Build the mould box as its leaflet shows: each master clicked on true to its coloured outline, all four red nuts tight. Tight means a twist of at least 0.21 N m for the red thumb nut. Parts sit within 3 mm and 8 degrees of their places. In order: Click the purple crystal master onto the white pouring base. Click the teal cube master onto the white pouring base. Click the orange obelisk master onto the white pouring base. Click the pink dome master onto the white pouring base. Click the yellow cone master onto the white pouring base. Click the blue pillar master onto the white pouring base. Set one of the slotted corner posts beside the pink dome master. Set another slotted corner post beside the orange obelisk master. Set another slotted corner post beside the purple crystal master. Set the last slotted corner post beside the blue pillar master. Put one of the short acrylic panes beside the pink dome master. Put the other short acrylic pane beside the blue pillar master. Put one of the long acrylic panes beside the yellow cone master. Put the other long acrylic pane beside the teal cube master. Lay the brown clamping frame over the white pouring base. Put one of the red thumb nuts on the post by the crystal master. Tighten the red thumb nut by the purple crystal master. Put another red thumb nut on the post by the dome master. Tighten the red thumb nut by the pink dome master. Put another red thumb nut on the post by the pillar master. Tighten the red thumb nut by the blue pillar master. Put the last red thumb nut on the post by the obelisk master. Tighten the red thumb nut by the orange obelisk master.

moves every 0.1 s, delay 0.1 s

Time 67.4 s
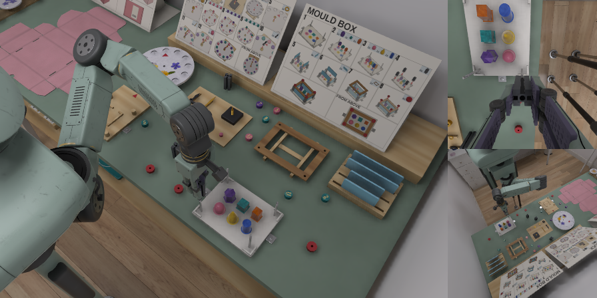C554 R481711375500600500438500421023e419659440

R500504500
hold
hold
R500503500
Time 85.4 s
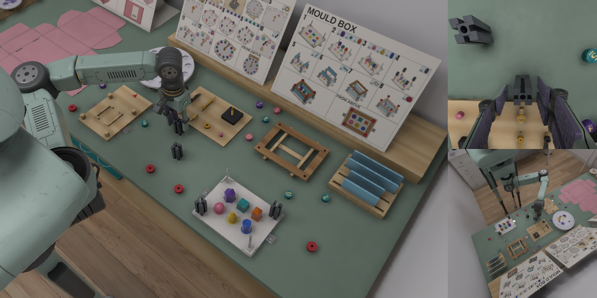C554 R460737450500600500420500560042e371681435

R500500500500500500461
hold
hold
hold
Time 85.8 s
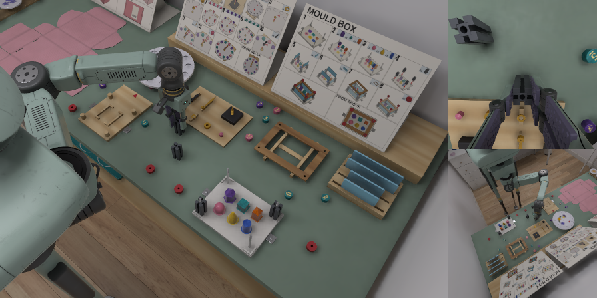C554 R460737450500600500420500560024e371681435

hold
hold
hold
R500485500
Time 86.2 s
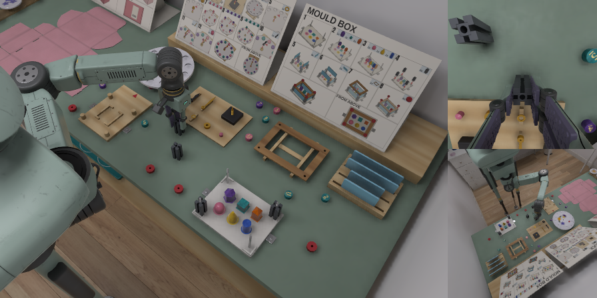C554 R460737450500600500420500560023e371681435

R501470498
R509465488
R518469476
R525476469
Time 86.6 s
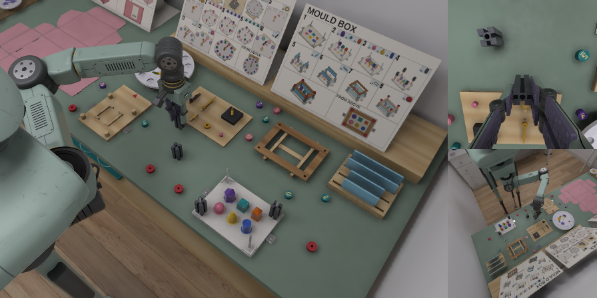C554 R462725446500600500420500560023e373676435

R528481465
R529484463499501500500
R529486463
R529487463
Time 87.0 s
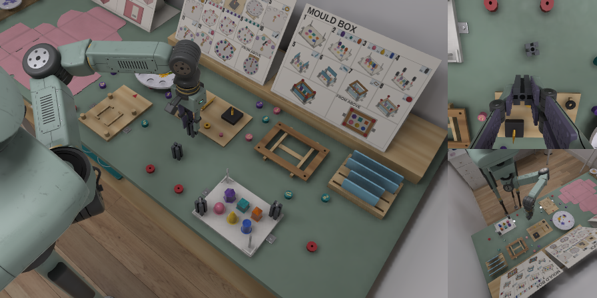C554 R475717431499600500420499560023e384669438

R529488463
R529488463500501499500
R529488463
R529488462
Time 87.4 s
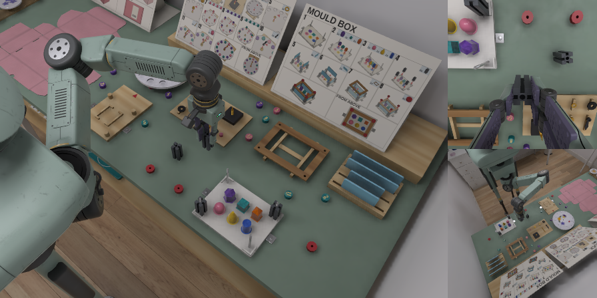C554 R487712415500600501421499561023e399662440

R528490464e539485496
R524496470499501500500e533488495
R518501477
R509506488
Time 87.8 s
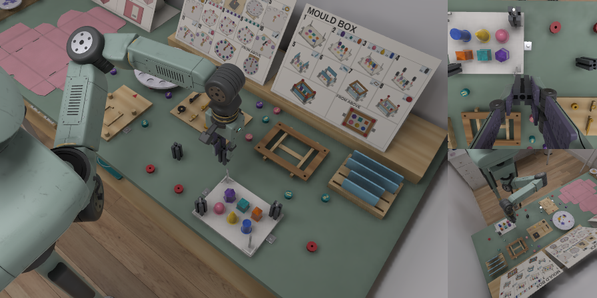C554 R498709401499600500421499562023e416656439

R503508496
R500509500
R500507501
R500504501
